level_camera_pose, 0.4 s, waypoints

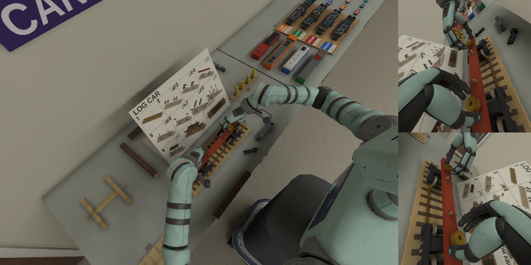R 99 769 457, -8 100 -1, -97 -8 -21, 33, tips 12 17 104, 20 62 105, 5 62 105. L -32 770 308, 2 100 8, -29 8 -95, 32, tips 13 -17 104, 20 -62 105, 5 -62 105. Base. Camera 1711, -4 87 49, 100 4 0
R525692364492600499403492479033t500500500i500500500m500500500 L492692327502600508471508405032t500500500i500500500m500500500 B500500500

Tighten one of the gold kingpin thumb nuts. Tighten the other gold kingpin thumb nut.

R525693365496600494457492410033 L492693327494600508558510419032t500501500i500499500
